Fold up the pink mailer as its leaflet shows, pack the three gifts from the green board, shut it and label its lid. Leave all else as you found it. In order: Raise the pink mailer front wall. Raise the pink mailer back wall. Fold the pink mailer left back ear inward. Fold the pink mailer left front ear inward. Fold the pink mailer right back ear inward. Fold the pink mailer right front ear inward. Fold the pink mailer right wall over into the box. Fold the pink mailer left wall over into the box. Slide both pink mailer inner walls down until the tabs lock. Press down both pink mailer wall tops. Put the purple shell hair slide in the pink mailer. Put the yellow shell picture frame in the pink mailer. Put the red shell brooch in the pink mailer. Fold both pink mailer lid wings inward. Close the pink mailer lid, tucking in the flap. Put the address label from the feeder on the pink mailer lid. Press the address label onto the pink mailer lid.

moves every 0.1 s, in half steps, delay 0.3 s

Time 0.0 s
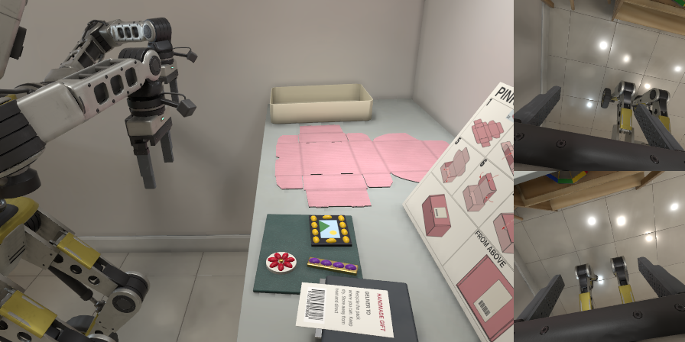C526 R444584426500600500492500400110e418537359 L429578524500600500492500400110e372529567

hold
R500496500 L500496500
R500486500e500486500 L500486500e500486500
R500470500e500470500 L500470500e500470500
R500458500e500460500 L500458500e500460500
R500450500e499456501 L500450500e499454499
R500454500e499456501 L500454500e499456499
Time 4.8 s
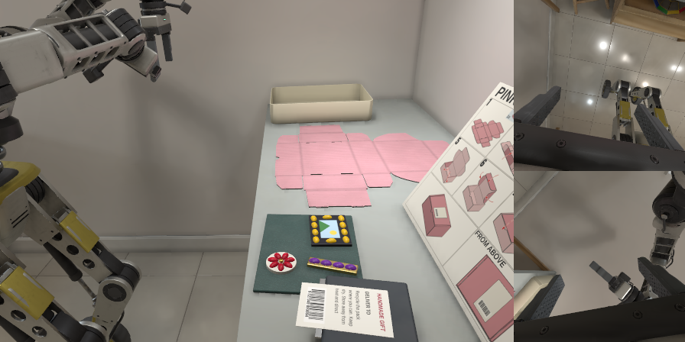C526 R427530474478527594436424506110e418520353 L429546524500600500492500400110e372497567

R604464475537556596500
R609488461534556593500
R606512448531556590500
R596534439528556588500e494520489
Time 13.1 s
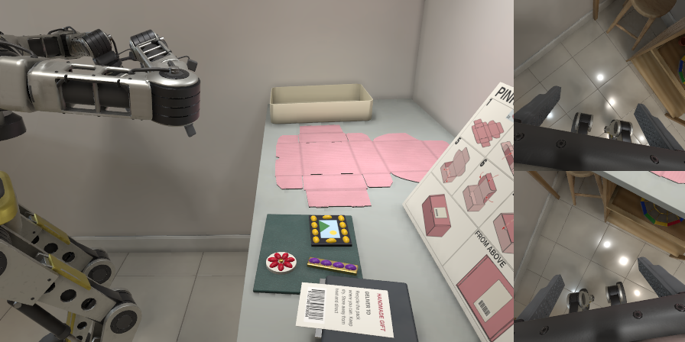C526 R443580487519597515562500422110e463540414 L401580525524595519562500422110e340533569

B500500512
R501500499 L501500499 B503500503
B510500500
B521500499
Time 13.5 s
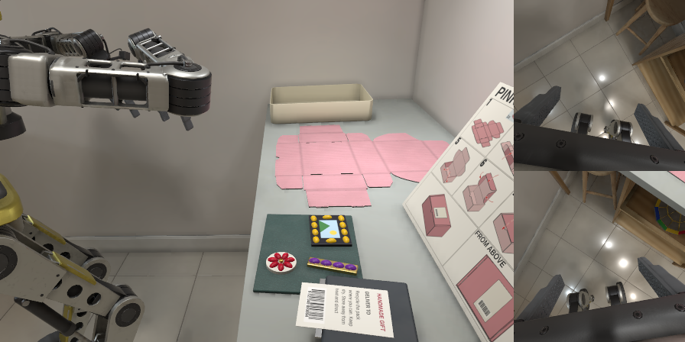C526 R440580495518597517568500427110e465540423 L395580529523595521568500427110e330533568

R501502501 B532500500
B542500500
B550500501
B557500500
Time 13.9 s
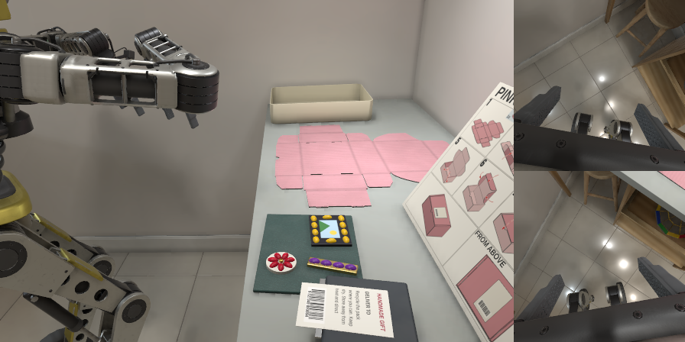C526 R446580500518597517568500427110e471540429 L401580535523595521568500426110e337533573

B562500500
B564500500
B565500500
B564500500
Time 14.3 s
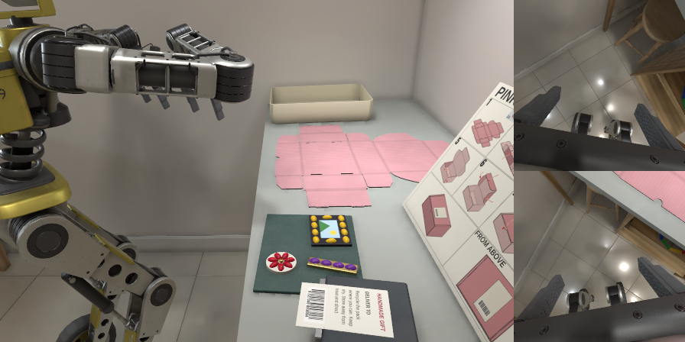C526 R464580516518597517568500427110e489540445 L419580551523595521568500427110e355533590

B562500501
B557500501
B550500500
B542500500
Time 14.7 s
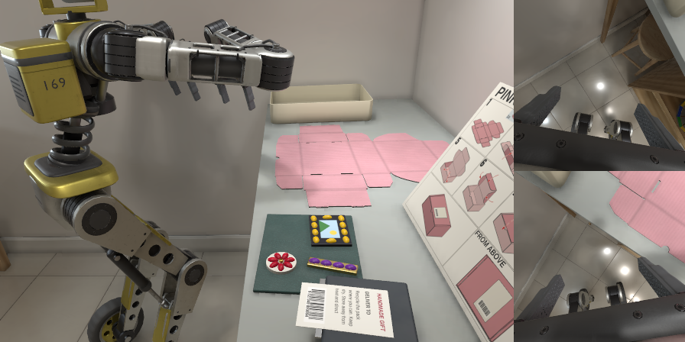C526 R487580538518597517568500427110e510540465 L442580573522595521568500427110e375533609

B533500500
B523500500
B512500500
B503500497
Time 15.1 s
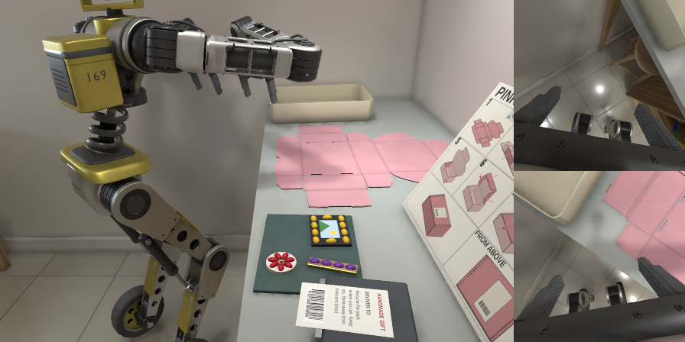C526 R499580549518597517568500427110e524540478 L454580584522595521568500427110e390533622

B499500490
B499500479
R501500499500502500500 B501500467
L501500499 B501500457
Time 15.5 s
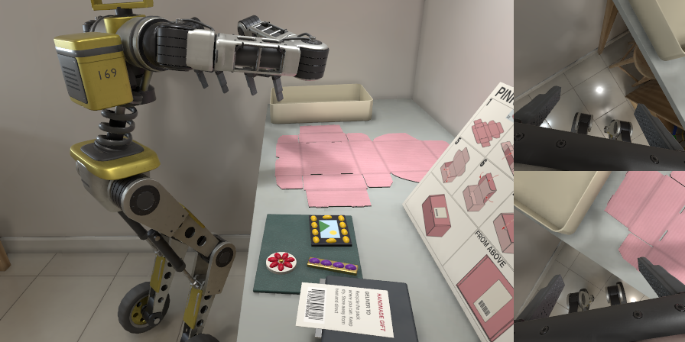C526 R502580549518597516567500426110e526540478 L457580585523595520566500425110e393533624

B501500448
L501500499 B500500440
R501500499 B500500433
B500500428
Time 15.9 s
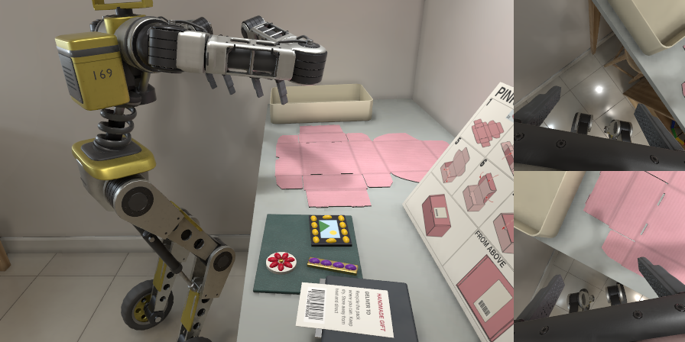C526 R507580537520597514557500418110e522540464 L467580578525595517557500418110e409533625

B500500424
B500500423
B500500423
B500500424
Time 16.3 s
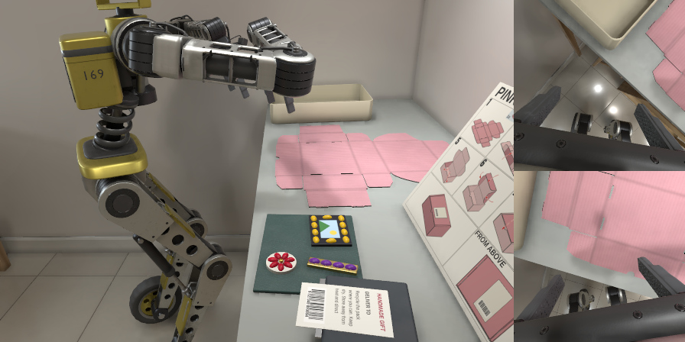C526 R512580515523597509538500407110e511540439 L482580563528595512538500408110e436533622

B500500427
B500500433
B500500439
B500500447
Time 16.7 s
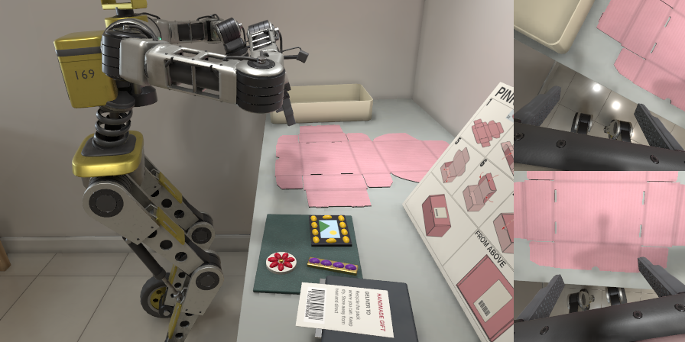C526 R512580490524597504515500401110e493540417 L494580544530595505516500401110e462533611

B500500455
B500500465
R500500503 B500500476
B500500488
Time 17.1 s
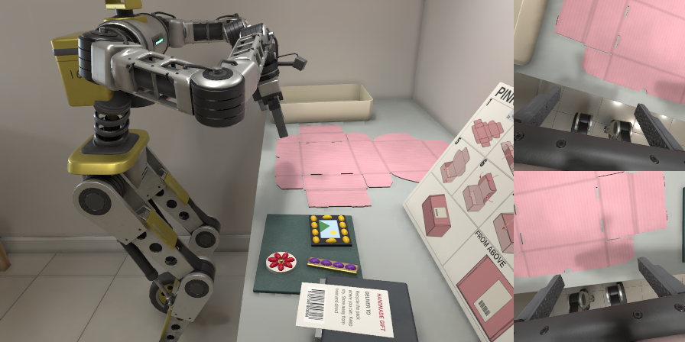C526 R509580472524597500499500400110e478540403 L500580528531595500499500400110e480533601

L500500503
hold
hold
hold
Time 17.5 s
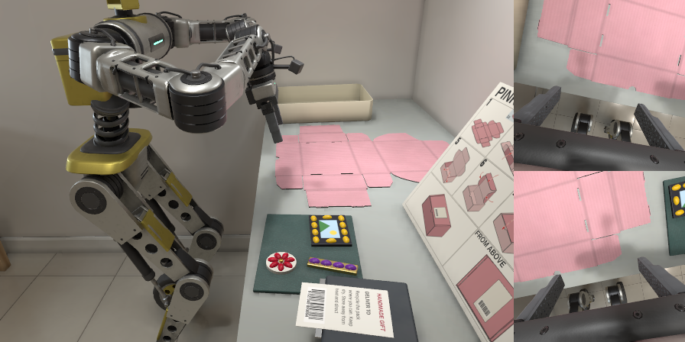C526 R507580468524597499494500400110e473540400 L501580524531595498494500400110e484533597

R551510476500500500460 L561506525500500503460
R601520454500500503460 L620512549500500506460
R615530448500500503460 L640524557500500506460
R608538449501500501460 L633532553500500506460
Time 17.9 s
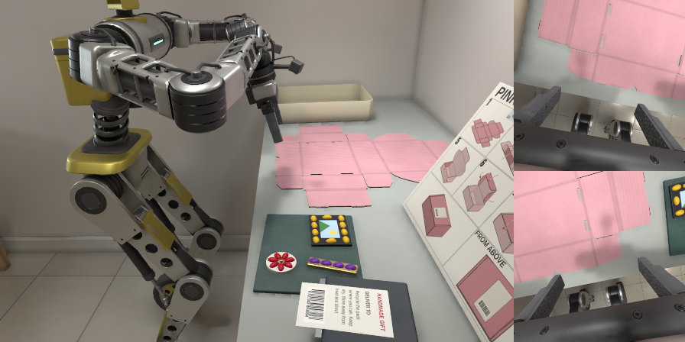C526 R515582464524597499494500400087e473540400 L510581528529596499495500400077e483533599

R604546451500500500460 L627542548500500506460e508506488
R601554454499500501463 L622550544499500504468
R596558457 L618556542500500503500
R590562460500500500500e526510545 L611562538500502503500
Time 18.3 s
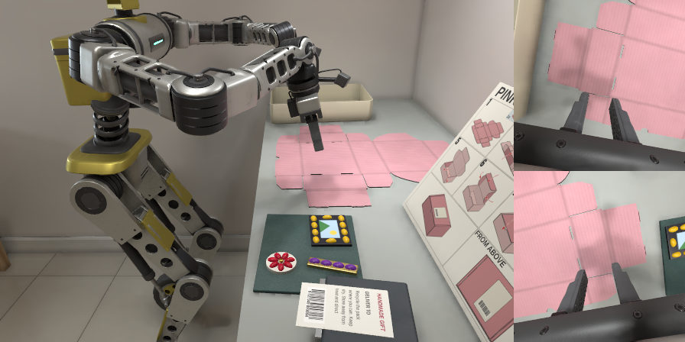C526 R535589455522598499494500400028e475542403 L535588538525597499495500400022e482535600

R579562466 L596564531500502503500
R568560473 L586564524
R551558479500498500500 L569562519500500500500
R529548489 L539554511
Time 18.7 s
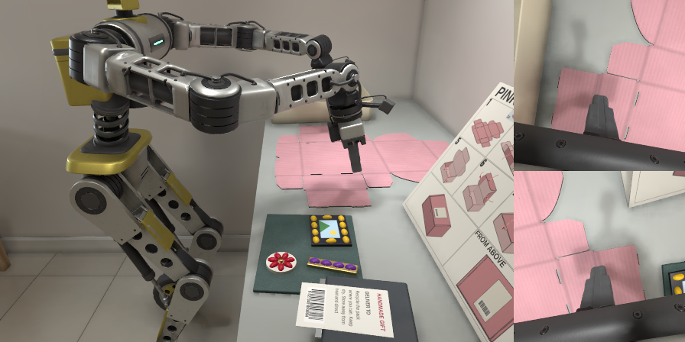C526 R555602446521598499494500400000e480545413 L558600547521598498494500400000e488540589

R506532497 L510538501501500499500
R486514501 L487518499
R467504500 L470506497
R445504501 L448504501
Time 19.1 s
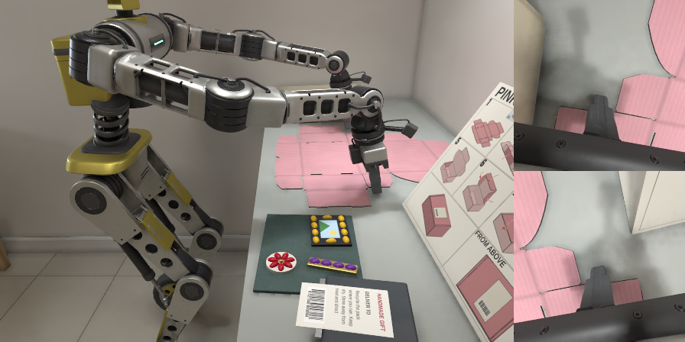C526 R561612443521598499495500400000e483548421 L567612549521598499494500400000e491545578

R428504502 L429504501e473496565
R424504501 L424504501e470494562
R432504501 L431504499e475496548
R452504500 L452504500
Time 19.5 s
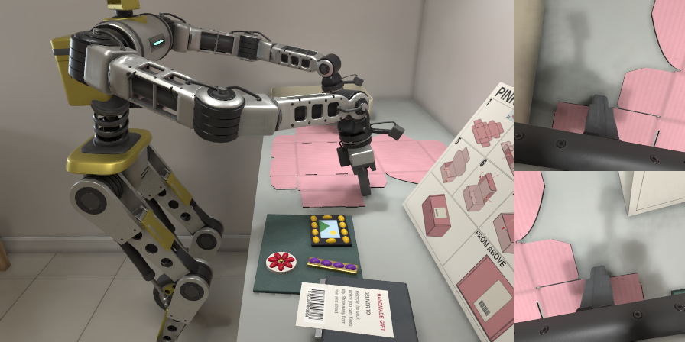C526 R552612444522598499495500400000e477550410 L558612549522598499494500400000e487545589

R473498500 L473498500
R492484500 L490484499
R499470518501512501511e510484507 L486466495500500500510
R493466561506538505500e528486531 L445452486498500493500
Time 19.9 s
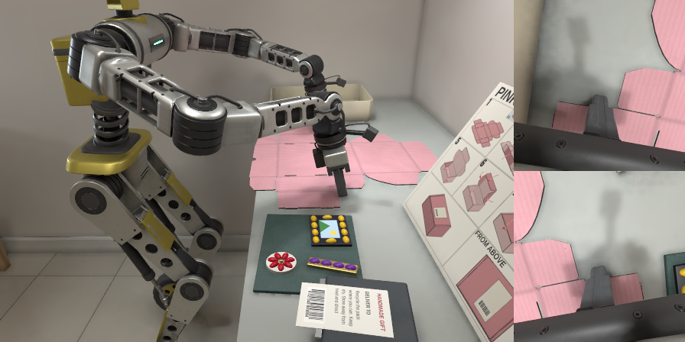C526 R541612443521598499495500400000e471551402 L547612549521598499494500400000e482544597

R481470599508558510507 L404448478498500487520
R475478617508570512500 L387452467499500486500
R473486622508576512500 L383460456501500484513
R472496623509576514500 L388474447501500484500
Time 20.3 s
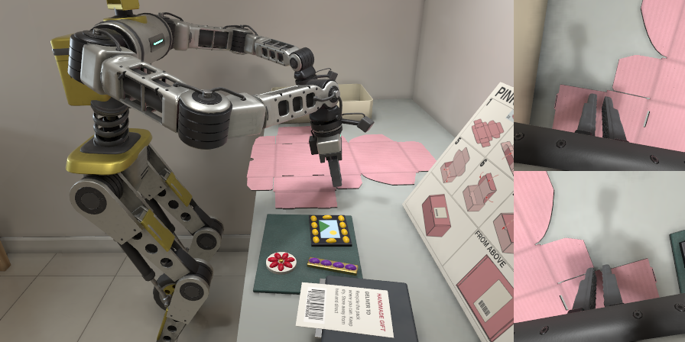C526 R539606455516599497470502405018e476549408 L536603546526597498494500400020e478541604

R472504623511572512500 L392488440499500486520
R475524620509566511500e517518594 L390502422498500487500e533524452
R477542609506556508503e509520589 L388514404499500489520e554540414
R485544564503534506500 L393526392499500489500e559560375
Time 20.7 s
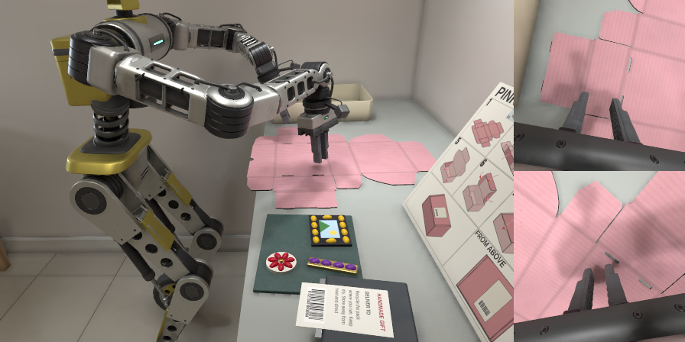C526 R532605486504600498420502440018e484553428 L508597533539592498494500400053e475542607

R495536520 L403534390498500487507e545572355
R501522499 L429536406498500485500e523564367
R501516499 L457542428498498482500e506552392
L482556451499498472500
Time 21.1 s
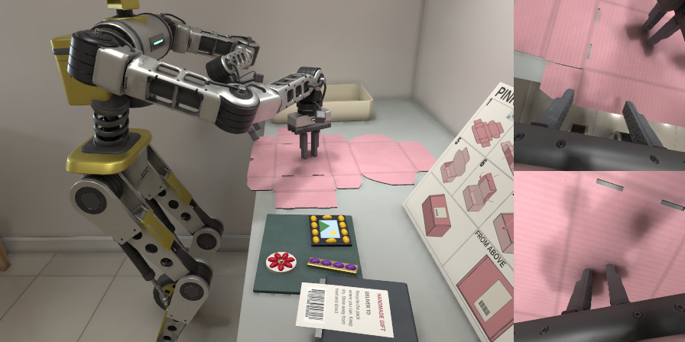C526 R529612497500600500409500458021e484556441 L488601513546589497494500400080e487554582

L496560469498500463500
L501538484497502476500
L501512496498502493500
hold
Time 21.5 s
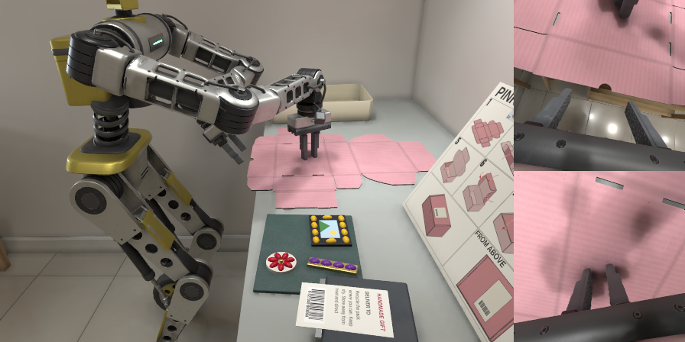C526 R529612497500600500409500458021e484556441 L482613501564577497495501400080e486565562

L501500501500500500500
hold
hold
hold
hold
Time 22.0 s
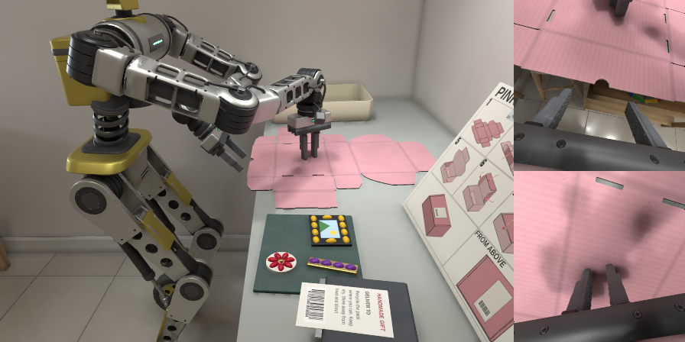C526 R529612497500600500409500458021e484556441 L482614500567574496494500400080e486566561

hold
L503500500
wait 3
L520518502
L535528500
L534500498
L524464497e515472508
L523448499e519464506
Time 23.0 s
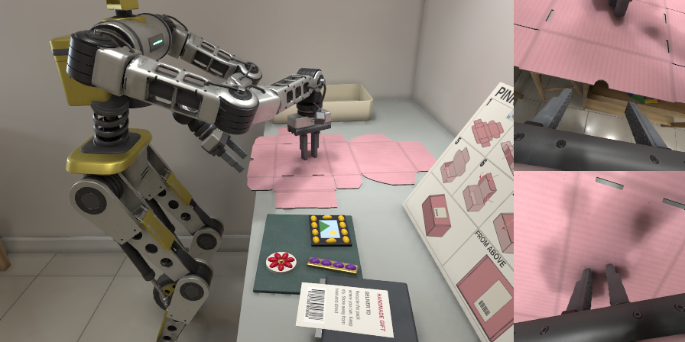C526 R529612497500600500409500458021e484556441 L485616500567574497495500400080e486565563

L531444498
L542448498
L552456496
L561468496
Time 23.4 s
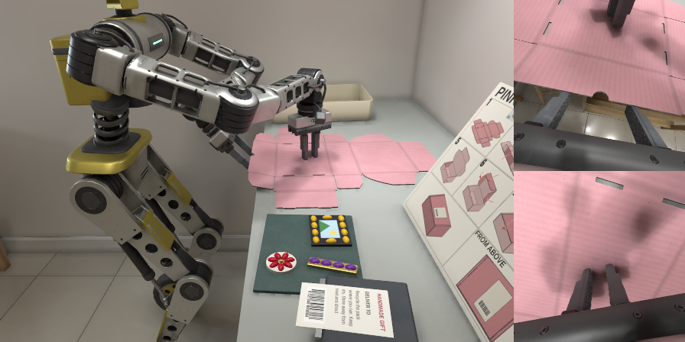C526 R530612498501600500409500458021e484556441 L489609500566575496494500400080e489559565

L565480497e511468521
L565494497e508474518
L565508497e504486517
L561518498e501494511
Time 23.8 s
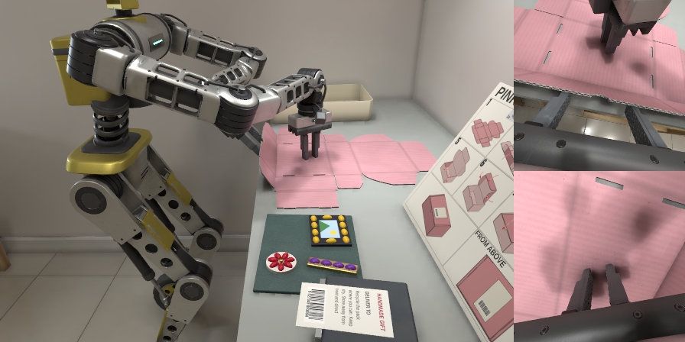C526 R530612498501600500409500458021e484556441 L501601499566575496494500400080e491553568

L552520499
L534514498
L513502501
L487482502
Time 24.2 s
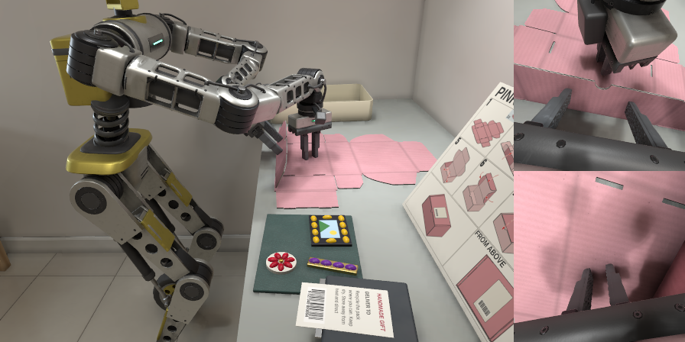C526 R530612498501600500409500458021e484556441 L511603498566575496494500400080e491551570

L466466504
L451468504499500504500
L442480504500500508500e502498491
L437490505502498513500e502504486
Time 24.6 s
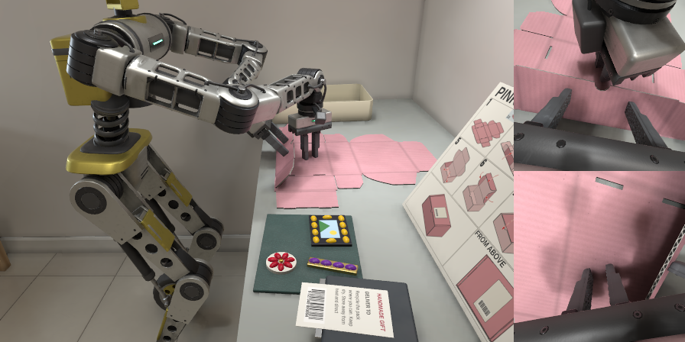C526 R530612498501600500409500458021e484556441 L510600499567574496494500400080e491551570

R497512497 L439492504502498515500e499508486
R497492492 L466484502501500517500
R499468477503500500505 L497474500501500514500
R501442436513500495500 L514472499502500513500
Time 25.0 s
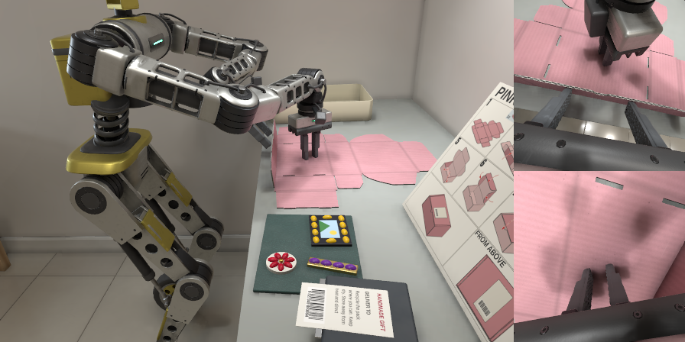C526 R530612498500600500409500458021e484556441 L498597499561579496494500400080e492551568

R496432397522500490506 L518480498501500514500
R491432379528500487500 L524490497499500518500
R487430377531500487505e435488357 L530496497501500523500
R480428376535498486500e414484360 L537500498503500527500
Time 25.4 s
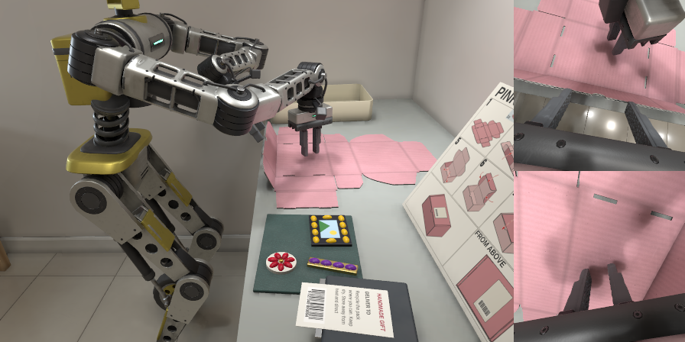C526 R529603488502600506409505459032e482555425 L497591500552585497494500400080e492549570

R474428377539500487504 L540504498503500530500
R477446401541504494500 L538514497501500528500
R484466429543510506504 L532530497501500528500
R493484454544520532500 L523550499501500525500
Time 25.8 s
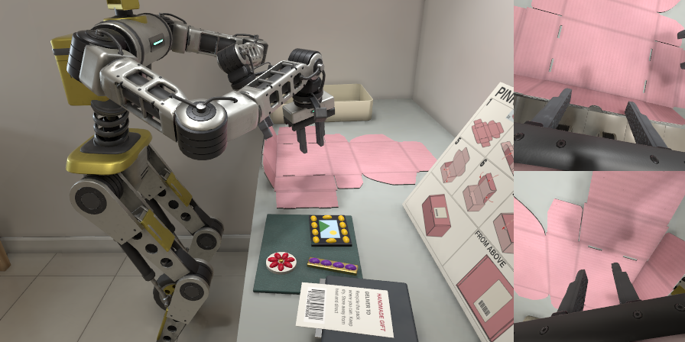C526 R526588461513594530411524462041e464552395 L505591499536593498494500400080e492547571

R500494467545528554504 L514564499499500518500
R500500479547530564500 L503572500500500508500e491526498
R502500483549532566500 L492566500
R502500489549532566500 L469540502500500500500
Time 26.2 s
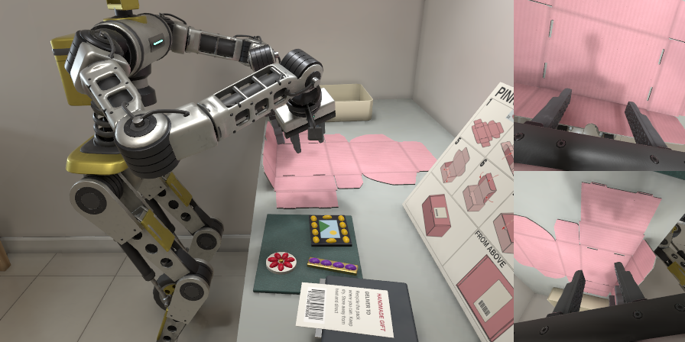C526 R523581447506581558404521482049e455553388 L511599498516599499494500400080e491551570

R501500493547530564500 L451514504
R503504500547530564500 L444502506
R504512504547530564500 L441502506
R506522511547530564500 L441502503
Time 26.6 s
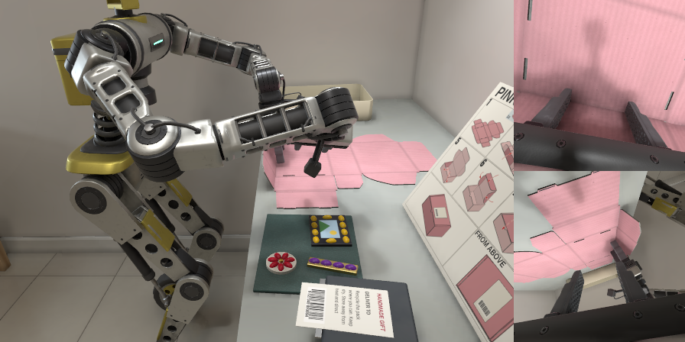C526 R523581443489553584404473505049e458558392 L506610499514599499494500400080e489555571

R506528514544530559500 L441500503
R503520508526518537500 L441500503e497506500
R500506503509506514500 L445502504
L468510503
